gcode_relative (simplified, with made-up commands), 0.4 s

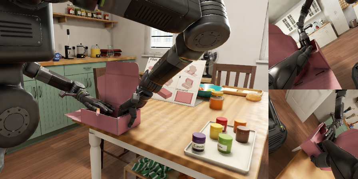R 408 -92 29, 17 0 -98, -15 99 -3, 4, tips 17 50 121, 21 70 124, 4 68 124, -12 66 121, -28 71 109. L 401 109 1, -12 -47 -88, -4 88 -47, 26, tips 51 -105 74, 27 -143 96, 5 -150 106, -18 -145 98, -40 -122 85. Base. Camera -186 -553 353, 78 58 -22, 60 -80 1

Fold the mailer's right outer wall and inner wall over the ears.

T1 G91 G1 X-0.5 Y0.1 Z-6.1 A0.0 B0.0 C0.0 S0.0
T1 M100 (thumb) -2.2 -8.6 7.4
T1 M100 (index) 0.4 5.8 2.3
T1 M100 (middle) -0.1 1.9 0.6
T1 M100 (ring) -0.1 1.5 0.3
T2 G91 G1 X0.0 Y0.0 Z0.0 A0.0 B0.0 C0.0 S27.8
T2 M100 (thumb) 1.8 0.1 0.1
T2 M100 (little) 0.0 0.3 0.5
